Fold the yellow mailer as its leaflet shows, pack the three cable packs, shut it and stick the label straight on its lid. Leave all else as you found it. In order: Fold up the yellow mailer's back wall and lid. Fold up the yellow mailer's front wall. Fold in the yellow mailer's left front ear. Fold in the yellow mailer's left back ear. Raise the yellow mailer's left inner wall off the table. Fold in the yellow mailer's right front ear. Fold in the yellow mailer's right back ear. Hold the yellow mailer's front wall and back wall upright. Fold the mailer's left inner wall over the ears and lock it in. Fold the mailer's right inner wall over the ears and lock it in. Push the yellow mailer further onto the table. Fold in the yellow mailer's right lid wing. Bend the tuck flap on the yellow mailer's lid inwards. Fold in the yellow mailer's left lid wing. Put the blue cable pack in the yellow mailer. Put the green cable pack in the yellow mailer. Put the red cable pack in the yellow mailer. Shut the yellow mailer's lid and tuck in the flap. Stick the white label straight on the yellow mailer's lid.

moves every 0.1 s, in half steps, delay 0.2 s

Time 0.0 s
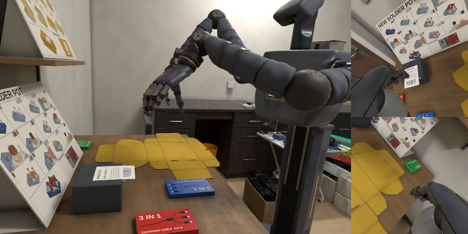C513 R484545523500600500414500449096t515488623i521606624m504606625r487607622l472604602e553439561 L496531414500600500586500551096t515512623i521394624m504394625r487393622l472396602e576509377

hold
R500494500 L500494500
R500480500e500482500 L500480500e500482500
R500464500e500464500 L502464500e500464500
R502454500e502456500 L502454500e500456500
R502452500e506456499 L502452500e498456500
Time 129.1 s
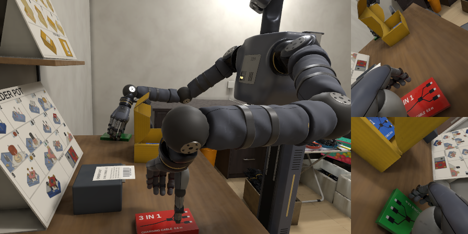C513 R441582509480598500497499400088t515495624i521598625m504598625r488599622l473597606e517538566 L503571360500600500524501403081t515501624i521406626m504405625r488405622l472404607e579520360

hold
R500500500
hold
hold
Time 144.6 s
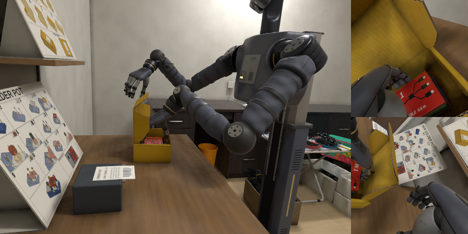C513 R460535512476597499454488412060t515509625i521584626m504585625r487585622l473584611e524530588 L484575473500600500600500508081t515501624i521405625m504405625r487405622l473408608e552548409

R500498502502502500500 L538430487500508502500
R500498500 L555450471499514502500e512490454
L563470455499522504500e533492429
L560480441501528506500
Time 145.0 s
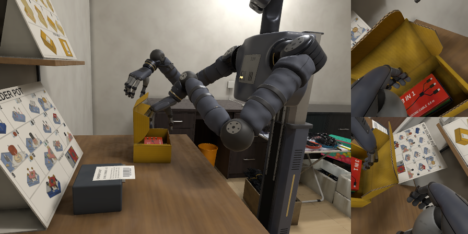C513 R460535512476597500453488412060t515509625i521584626m504585625r487585622l473584611e524530588 L490560471499600500600501504081t515501624i521405625m504405625r487405622l473406607e549546407

R500500500 L547482430501530506500
L533480422502530508500
L522480417504530507500
L515478412504530509500
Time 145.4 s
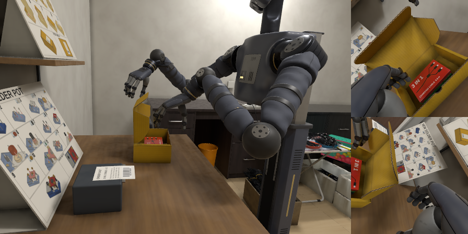C513 R460535512476597500453488412060t515509625i521584626m504585625r487585622l473584611e523530588 L502555457494600501598507483081t515501624i521405625m504405625r488405622l473406607e560543389

L513478413504532509500
L505478417504532507500
L490476422504530507500
L474472430504530509500
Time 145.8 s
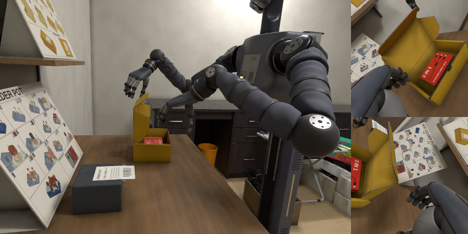C513 R460535512476597500453488412060t515509625i521584626m504585625r487585622l473584611e523530588 L505550438488599506591514460081t515501624i521405625m504405625r488405622l473406607e579532367

L455470437504530507500
L441468442506532507500
L434466445506532507500
L448472461503524505500
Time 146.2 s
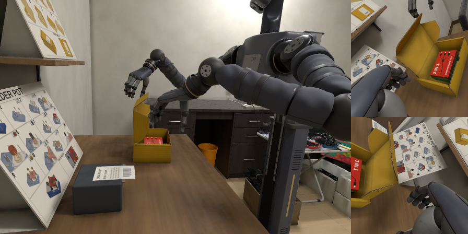C513 R460535512476597500453488412060t515509625i521584626m504585625r487585622l473584611e523530588 L500544425484598511580520443081t515501624i521405625m504405625r488405622l473406607e588519358

L476488485503512503500
L498498499
hold
hold
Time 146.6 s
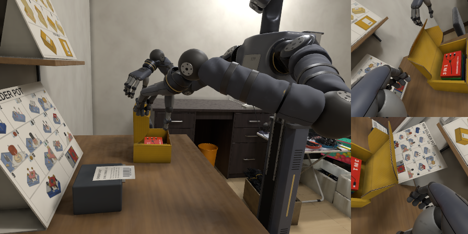C513 R460535512476597500453488412060t515509625i521584626m504585625r487585622l473584611e523530588 L489539416483597518568525431081t515501624i521405625m504405625r488405622l473406607e582519359

hold
hold
L500502500
R500500500 L500502500
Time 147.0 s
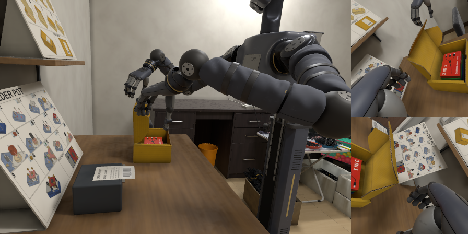C513 R460535512476597500453488412060t515509625i521584626m504585625r487585622l473584611e523530588 L489539416482597518568525431081t515501624i521405625m504405625r488405622l473406607e582519359

hold
hold
L462492515488504503500t500494500i500506500m500505500r500508500l499506502
R500500500498500500500 L425484532477510507500r500510500
R498504499 L413482543473510508500t499494500i500506500m500505500r500505500l499505501
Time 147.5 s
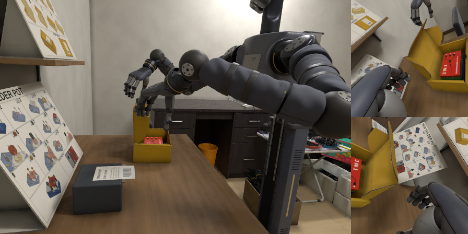C513 R460535512476597500453488412060t515509625i521584626m504585625r487585622l473584611e523530588 L489539416483597518568525431081t515501624i521405625m504405625r488405622l473406607e582519359

R500506492 L421488547475508508500t499494500i500506500m500505500r500504500
R508508465 L446496560481506508500t500495500m500505500
R513512442 L473506570489504507500t500497500i500502500m500501500
R516520428 L492518574t500493500i500504500m500502500
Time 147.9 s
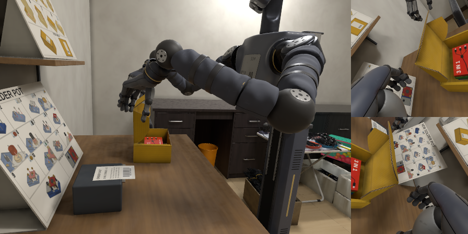C513 R460536511476597499453488412060t515509625i521584626m504585625r487585622l473584611e523530588 L472536424478598502562515423068t515495624i521412625m504411625r488413622l473416611e561519368

R514526429 L500526572t500498500i500502500m500501500
R515528439 L507528564t500500501i500501500m500502500
R515526451 L508526552t500502500i500499500
R517520465498500500500 L511522539
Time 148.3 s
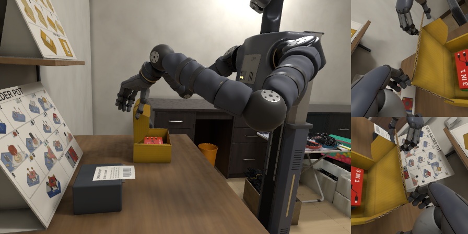C513 R463539499476597499454488412060t515509625i521584626m504585625r487585622l473584611e520534579 L468539438476597497560513421059t515489624i521416625m504414625r488415622l473416611e552522376

R518516473497498503500 L515516527502502501500
R521516483495498503500 L519516520507502503500
R524516488491496504500t500501499 L522516515510504506500
R528520496487494505500t501500500r500497500 L527520508512506507500
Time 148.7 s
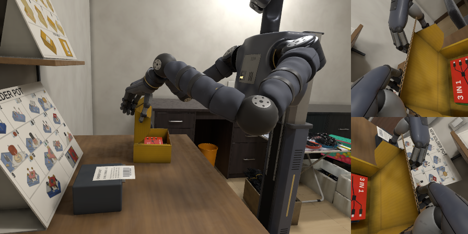C513 R466545489475597498454486412061t515509625i521584626m504585625r487585622l473584611e520538574 L470544449475597498560514421060t515491624i521416625m504415625r488415622l473416611e551525380

R531526499483490506500t502505500i500498500m500498500r500495500l499498498 L531526503516510509500
R530528503481490506500t502509500i500496500e555528534 L531528501517510510500t502498500e551518474
R528528508481490506500m500498500r500497500 L529528500517512510500e550514476
R526530506483486506500t501508500i500496500m500497500r500496500l500498499 L526530498518514508500i501500501
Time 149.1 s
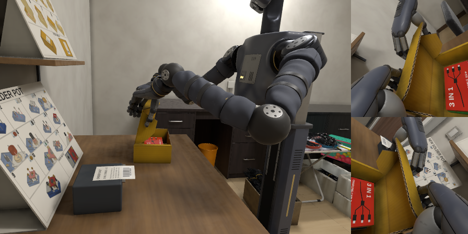C513 R471548487472595489458478412063t514507624i521585626m504585625r487584622l473584611e528542578 L475547451471595507556523421062t514492624i520416625m504415625r488415622l473416611e559530377

R522532505483484506500t500503500i501496500m500497500r500496500l500497500 L522532497518516506500t502498501
R515536505484482504500t500501500r500496500 L516536496515518505500
R510536506486480501500t500499500i501498500 L509536496513520505500t501497500
R505536505488480501500l500499500 L505534497511520504500t500498500i500499500r500503500
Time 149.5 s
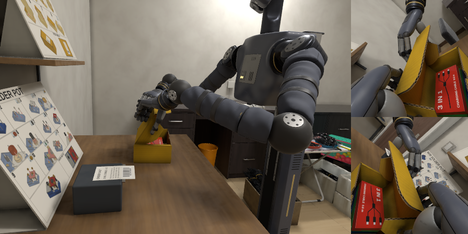C513 R478554488469591471469462413052t515514624i520582626m504581625r487578622l473580609e539545586 L481554452465591524545539419062t515492624i521415626m504415625r488415622l473416611e569533373

R503532503490482500500 L503528497511518504500t499495499i500501499m500501500r500504500l499501498
R501520504494488499500i500499500 L502516500t499492500i500504500m500502500r500504500
L500506500502504500500t500492500i500503500
Rt499500500 Li500504500m500503500r500503500l500502499
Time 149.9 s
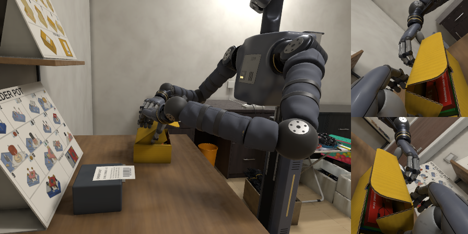C513 R479560488473587459481454413054t515512624i521581626m504580625r487576622l472578609e542543591 L483560452467587536533546418061t516491625i521414626m504415625r488416622l473416611e572537374

R500504500500500500500t500499500 Lt500497500r500503500
Lt499499500i500503500r500503500l500503500
Lt499500500i500502500
Ri500499500 L501496496i500501500
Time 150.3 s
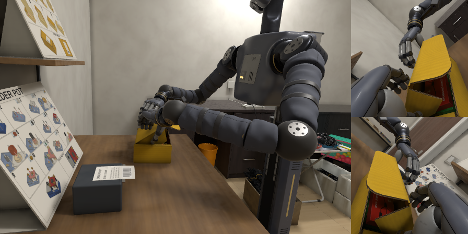C513 R480562488474586456484452414054t514512624i521582626m504580625r487576622l472578609e542543592 L483562452468586539530549418054t516486625i521416625m504418625r488421622l472419609e572538375

Rt501500500 L504470472t500499500r500499500l500499500
Rt500499500i500501500m500501500r500501500l500501500 L510444453500498500500t501500500i500499500m500499500r500498500l500498500
Rt500497500i500502500m500503500r500503500l500503500 L513448460499490494500t500506500i500494500m500494500r500490500l500491500
Rt500496500i500504500m500504500r500504500l500504500 L514464480497482488500t500507500i500496500l501492500
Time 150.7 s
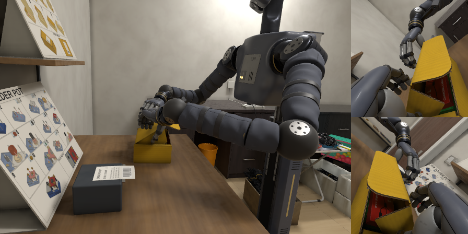C513 R480562488474586456484452414055t514512624i521582625m504580625r487576622l472578609e542543592 L483559449468586539530548418054t515487625i521416625m504419625r488422622l472421609e573536373

Rt500494500i500505500m500505500r500505500l500505500 L512480497495476487500i500498500l501495500
Rt500494500i501505500m500505500r500510500l500510500 L512490509494474483500
Rt501493500l500508500 L513490513496472482500
Rt501492500i501502500 L513490513496470482500l500500501
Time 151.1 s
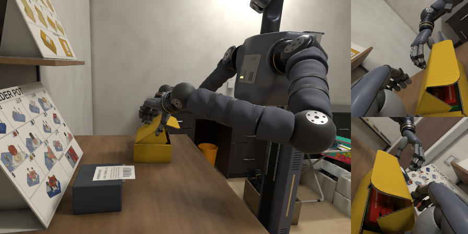C513 R480562488474586456484452414059t514511624i520586625m504584625r487579622l472582609e542543592 L487551444469589533543544421065t515492625i521412625m504413625r488413622l473412609e576530367

Rt501492500i501501500 L513492513494470483500
Rt501491500 L511492514494470483500l500499500
Rt501491500i501500500 L511492514495470481500l499499500
Rt501490499i501499500 L511492514495470481500
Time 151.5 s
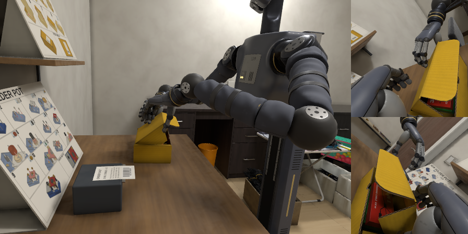C513 R480561488474586456484452414063t515510624i520590625m504587625r487588622l472590609e542543592 L490549446475594523565534432066t515493625i521412625m504413625r488412622l473412609e575528366

Rt501490499 L511492514496470482500
Rt501489499 L511492514496470482500
Ri501498500 L511492514494472483500
Rt500489499 L511492514494472483500
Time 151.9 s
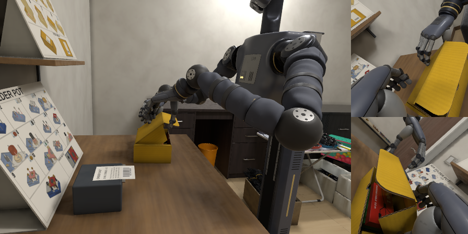C513 R480561488474586456484452414064t515509624i521590625m504588625r487588622l472590609e542543592 L492548448483597516581523446066t515493625i521412625m504413625r488412622l472411609e570530370

L511492514494470483500e456496524
Rt500489499 L513494513494470483500
L511494514496472482500
Rt500489500 L507496521496474482500
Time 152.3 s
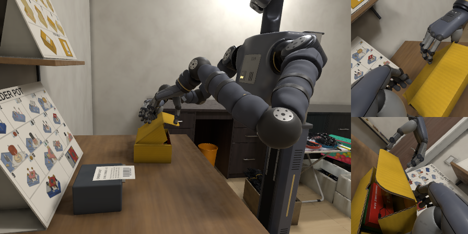C513 R480561488474586456484451414065t515508624i521589625m504588625r487588622l472590609e542543591 L496546451495599509594508468066t515493625i521412625m504413625r488412622l472411609e561530375

L499506541495482487500
Rt500493500i500498500r500498500l500498500 L492518561496490493500
R499508506t500502500i500496500m500498500r500494500l500494500 L487528560
R496504507t500506500i500494500 L488530548
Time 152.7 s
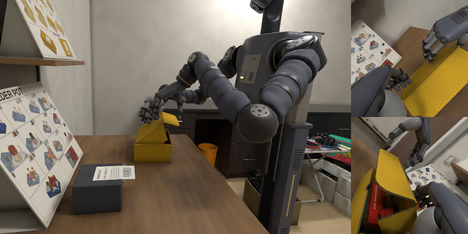C513 R480561488474586456484451414066t515507625i521588625m504588625r487588622l472590609e542543592 L498546456505600506599496486066t515493625i521412625m504413625r488412622l472411609e551531384

R479484517 L494522526
R465464525504498499500t498503500m500497500r500496500l500497500 L496512511
R460468511509494494500t499495500i500503500m500502500r500506500l500503500
R461484493516490488500m500502500l500506500 L500504500
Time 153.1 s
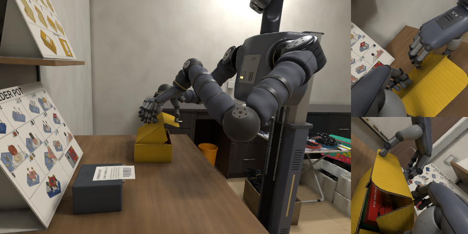C513 R478560490475587457484452414058t516511625i521584625m504586625r487582622l472584609e541542592 L496551467506600505599495488066t515494625i521412625m504413625r488412622l472411609e546534393

R464498478523486484500
R467506471525484484500
R468508468525484484500 Li500501500m499500501
R468508468527486482500
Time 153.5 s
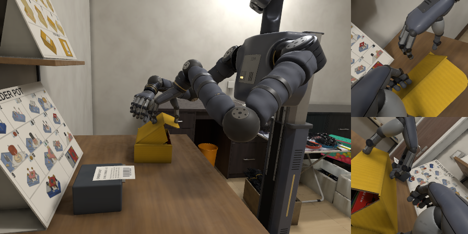C513 R470556489485593466487464408064t515507625i521586625m504587625r487588622l472589609e529538586 L495552467506600505599495488067t515494625i521412625m504413625r488412622l472411609e547534393

R468510468527486482500
R470510468525484484500 Lt500499499
R474514467523486484500
R480522466522488487500
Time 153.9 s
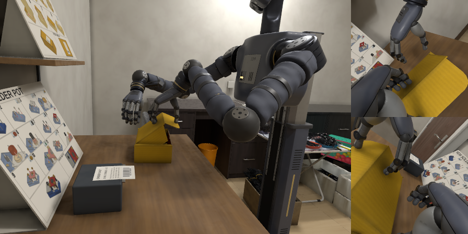C513 R464558484499598482493482402065t515506625i521587625m504587625r487588622l472589609e514532570 L495552467506600505599495488067t515494625i521413625m504412626r488412622l472411609e547534393

R493544463515492493500 Lt499499500m500500499
R507562461505496497500
R518558473 L500504500501500506500
R520540487 L500506500502500510500
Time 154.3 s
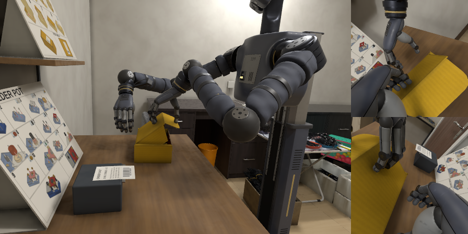C513 R460563477512599499503499400065t515506625i521587625m504587625r487588622l472589609e506527554 L495552467506600505599495488066t515494624i521413625m504412626r488412622l472411609e547534393

R512522497 L502504500502500508500
R504506499 Lt500500501
hold
hold
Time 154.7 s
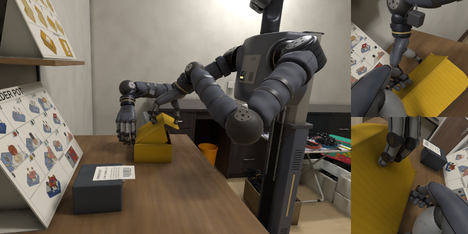C513 R463574472512599500504500400065t515506625i521587625m504587625r487588622l472589609e508531551 L495552467501600506599500488066t515493624i521413625m504412625r488412622l472411609e549535392

L494508499502500508500
L487514499504500516500
L487516497503500514500
L485516497500500510500
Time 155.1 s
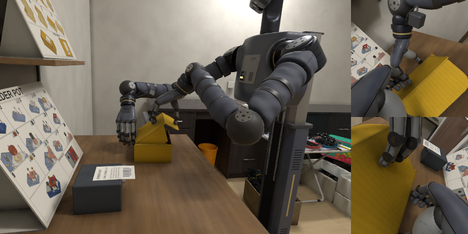C513 R463574472512599500504500400065t515506625i521587625m504587625r487588622l472589609e509531551 L495552467500600507599501488067t515494625i521413625m504412625r488412622l472411609e549536391

L481516498t499498500
L481514498500500500500
Ri500501500 L482514500501500496500t499496499
L481514498501500494500t499499500r500502500l500502500
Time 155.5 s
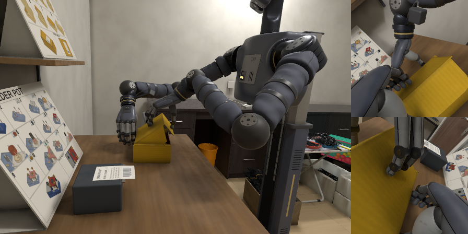C513 R463574472512599500504500400065t515506625i521587625m504587625r487588622l472589609e509531551 L491556466491599508599510488068t515496625i521413625m504412625r488412622l472411609e552538390

L483514498500500498500t500494500i500503500m500502500r500506500l500505500
L487516499t500491501i500504500
L496520499500500510500i500503500
Ri501500501 L506524499502500516500
